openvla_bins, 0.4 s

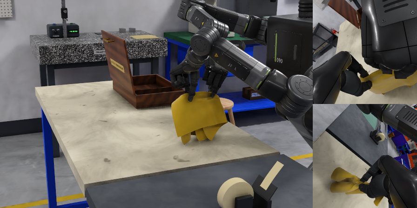R 185 -36 1453, -27 94 22, 20 28 -94, 0, tips 13 35 125, 17 51 125, 6 44 67, -10 42 59, -22 41 53. L 100 -26 1422, 0 96 29, 52 24 -82, 0, tips 15 -31 125, 19 -45 124, 6 -45 63, -10 -43 56, -22 -42 51. Base. Camera 535, 0 -96 -28

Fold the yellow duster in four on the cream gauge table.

110 141 178 128 128 128 0 128 128 128 128 128 128 128 128 128 128 128 128 128 128 128 111 141 179 128 128 128 0 128 128 128 128 128 128 128 128 128 128 128 128 128 128 128 128 128 128
